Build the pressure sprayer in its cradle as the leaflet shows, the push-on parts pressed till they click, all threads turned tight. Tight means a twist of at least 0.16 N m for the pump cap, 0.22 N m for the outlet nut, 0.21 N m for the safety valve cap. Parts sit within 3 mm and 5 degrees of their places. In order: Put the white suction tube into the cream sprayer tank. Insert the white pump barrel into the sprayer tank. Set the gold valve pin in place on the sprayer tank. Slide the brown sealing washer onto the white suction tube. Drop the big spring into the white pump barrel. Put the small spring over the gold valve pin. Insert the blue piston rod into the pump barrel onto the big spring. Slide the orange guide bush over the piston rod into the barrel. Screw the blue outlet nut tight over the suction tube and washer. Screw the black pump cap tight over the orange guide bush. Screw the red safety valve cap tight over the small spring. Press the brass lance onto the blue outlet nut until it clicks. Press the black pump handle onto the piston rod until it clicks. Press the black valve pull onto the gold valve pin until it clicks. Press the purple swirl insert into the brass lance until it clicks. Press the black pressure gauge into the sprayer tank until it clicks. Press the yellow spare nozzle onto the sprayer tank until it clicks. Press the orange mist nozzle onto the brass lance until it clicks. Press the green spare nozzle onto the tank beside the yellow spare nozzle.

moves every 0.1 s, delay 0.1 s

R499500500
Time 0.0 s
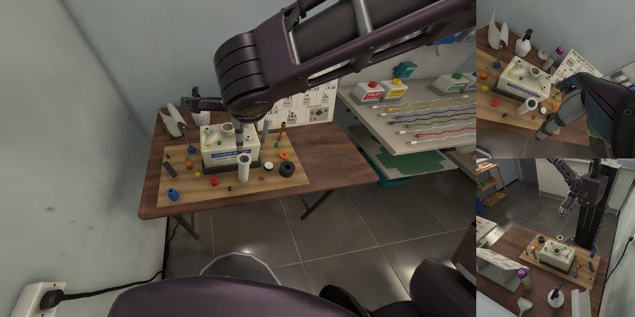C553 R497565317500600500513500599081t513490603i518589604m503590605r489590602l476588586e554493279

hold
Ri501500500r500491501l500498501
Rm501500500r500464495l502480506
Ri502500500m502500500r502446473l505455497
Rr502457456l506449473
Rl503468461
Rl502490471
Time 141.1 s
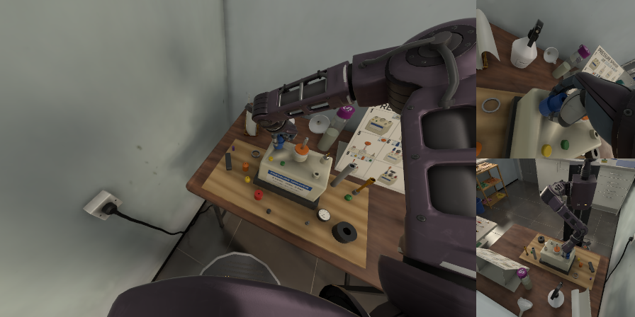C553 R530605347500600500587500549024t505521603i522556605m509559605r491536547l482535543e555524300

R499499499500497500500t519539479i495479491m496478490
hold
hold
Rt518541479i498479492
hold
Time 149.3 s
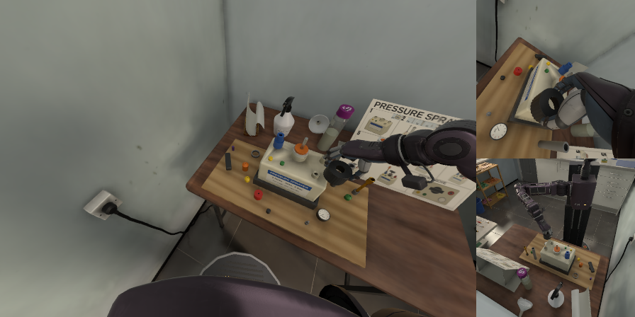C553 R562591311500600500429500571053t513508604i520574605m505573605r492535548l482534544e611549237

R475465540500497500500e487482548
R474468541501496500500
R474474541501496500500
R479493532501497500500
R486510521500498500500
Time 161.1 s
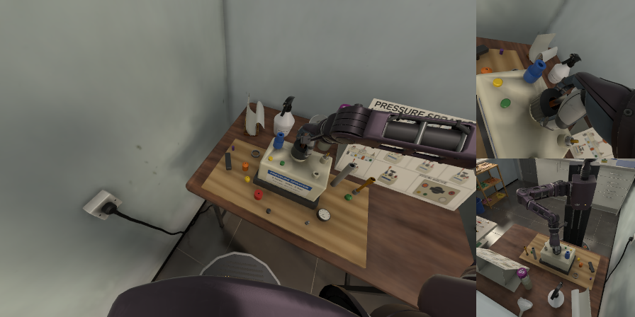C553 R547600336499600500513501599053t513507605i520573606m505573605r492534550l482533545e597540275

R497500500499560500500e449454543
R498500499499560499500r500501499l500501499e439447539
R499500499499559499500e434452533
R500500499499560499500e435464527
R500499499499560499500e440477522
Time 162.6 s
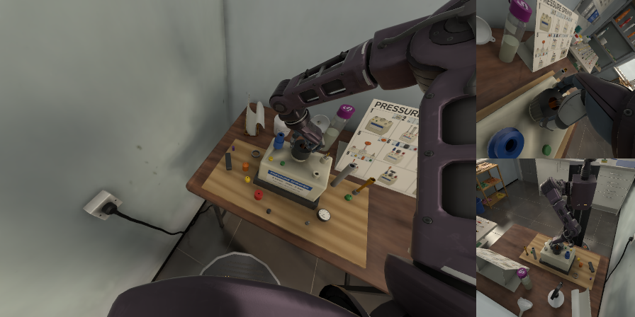C553 R547600336500600500599500483056t514505605i520574606m505573605r492535547l482535543e555515296

R499500500500465500500
R499499499500452500500t500498500i500500501m500502500
R499500498500445500500t499499500i499500500r500500503l500499501e535494482
R498499498500442501500i500500499r500499503l500498505e557510477
R498500499500441501500i500501499r500499506l500499503e571529473
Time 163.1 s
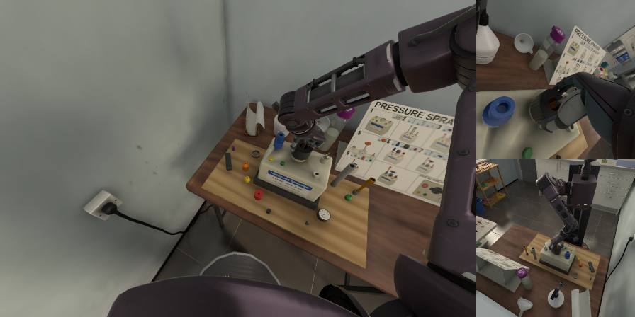C553 R547600336500600499587500550062t513502605i520576606m505576605r492535549l482534543e568513289

R499500500500441501500l500500502e575542466
R500499500501442500500l500500501e568548461
R500499500501442500500r500500502e557549459
R500499499501443500500l500500501e540534463
R500500500500447501500l501500501
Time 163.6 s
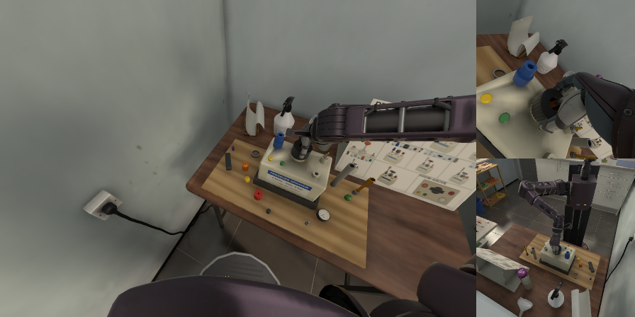C553 R546600336500600499517501598062t513502605i520577605m505577605r492534554l482533547e593529276

R500500500500452501500l501500501
R500499501500456501500l501499502e506502491
R500499501501458500500l500500501e506516496
R500499501501460500500l500500502e507529498
R499500499500466500500
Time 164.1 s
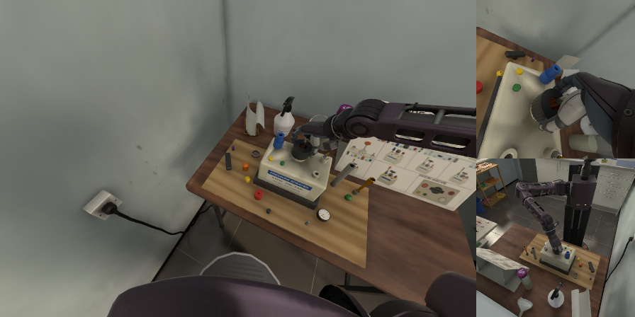C553 R547600336501600499442501581062t513502605i520577605m505577605r492534555l482533549e600535268

R499500499500480501500
hold
hold
hold
R499499499t500505500i500494500m500495500
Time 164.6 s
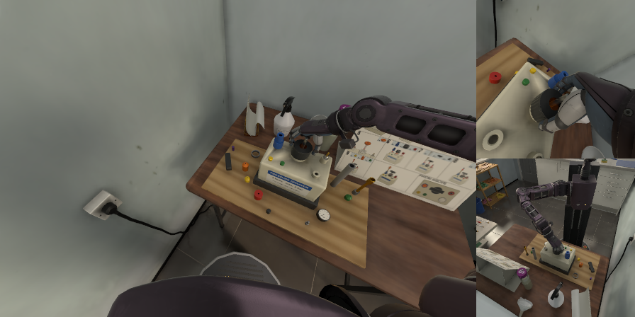C553 R547600336500600500420500560062t513502605i520577605m505577605r492534555l482533550e601542269

hold
Ri500494500m500495500
Ri500498500m500499500
R499499499501499500500t500510500i500495500m500496499r500500499l500500499
R499500499501502499500t501517499i499492500m500493499r500500497l500500498
R499500499500516499500t501519499i499490500m500491499
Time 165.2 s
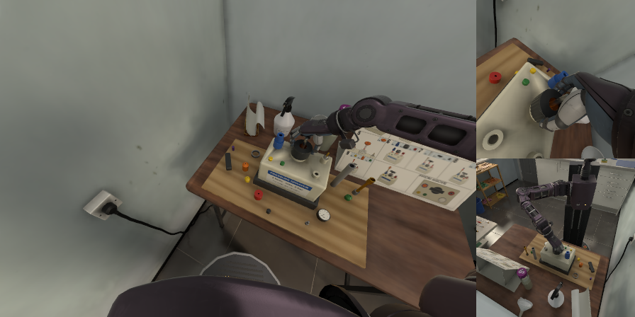C553 R547600336500600500420500560055t513505605i520573605m505573605r492534555l482533550e601542269

R499500499500532499500t501519498i499489500m500490499l501500498e503492493
R499500499500543500500r500500498l501500498
R499500499500546500500r500500498
R499500500500547501500i499488499r500500498l500500498
R499500500501552500500
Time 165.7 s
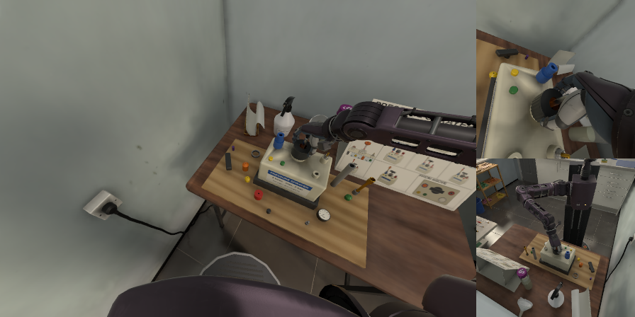C553 R547600336501600499464501593053t513507605i520573605m505573605r492534551l483533547e601539267

R499500500501556500500m500489498r500500498l500500498
R498500500500558500500e473487535
R498500500500559501500e459469541
R498500500500559500500t502519498r499501498l500501499e448455541
R499500499500559499500e439452537
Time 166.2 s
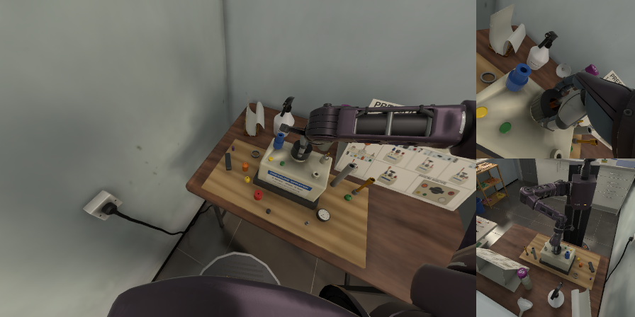C553 R547601336499600500561500579053t512506604i520572605m506573605r492534549l482533544e586531284

R499500499500559499500e435457531
R500500499500560500500e437467525
R499499499500560500500t503519498i498490500m499490499r500501499l500501499e442479520
R499499499499557500500e449488516
R498499499500539500500e466495510
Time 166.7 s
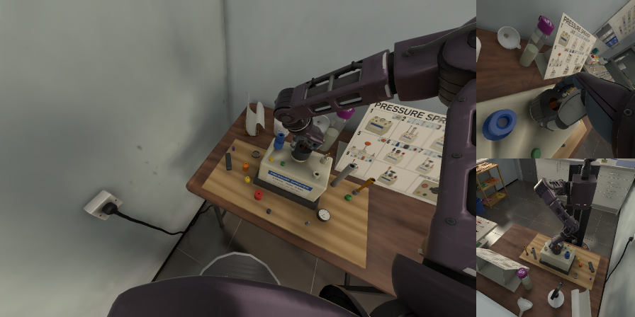C553 R547601336500600500600500494053t514506605i520572605m505572605r491535547l482535543e559517296

hold
R498499499500504500500
hold
R498500499500500500500
hold
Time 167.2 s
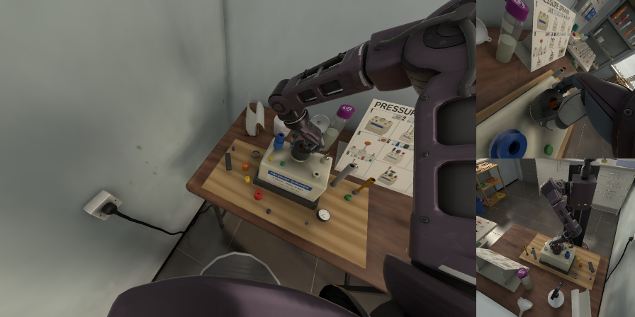C553 R547600336501600500598499478053t514507604i520572605m505572605r492535547l482535543e554516297

R499499499t499519498i499489499r500501500
R499499499500499500500t499510500i500494500m500495500
R499499499500497500500t500501500i500499500m500499500r500499500
R499500499500494500500t500498500i500502500m500502500r500499500
R499500499500493501500t500497500i500504500m500504500
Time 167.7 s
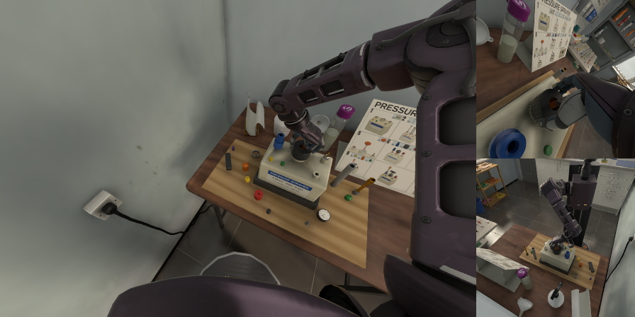C553 R547600336500600500598500480055t514505605i520573605m505573606r492535547l482535543e555516297

R499500499500487501500t500497500
R499499499500474500500e506489492
R499499499500459500500t499498500r500500501l500499503
R499499499500449500500t499499500r500499505e525490484
R499500498500443500500m501500500r500499504l500499505e545502481
